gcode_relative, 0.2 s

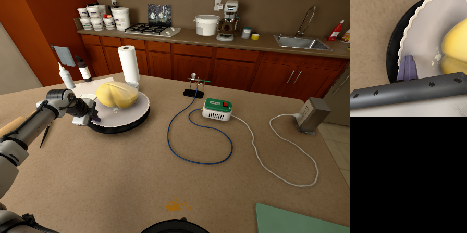R 783 371 986, 47 -6 -88, 87 -9 48, 0. Base. Head 0 42. Camera 253 0 1482, 74 0 -67, 0 -100 0

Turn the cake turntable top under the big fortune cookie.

G91 G1 X29.8 Y25.0 Z0.5 A-0.2 B-0.2 C-0.1 S4.3
